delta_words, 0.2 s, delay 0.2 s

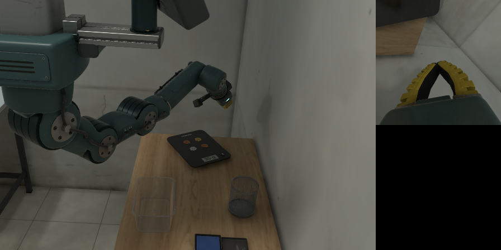R 165 600 1254, 27 68 69, -69 -36 63, 0. Base. Camera 775, 3 49 87, 100 -5 0

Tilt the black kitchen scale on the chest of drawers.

R down 26
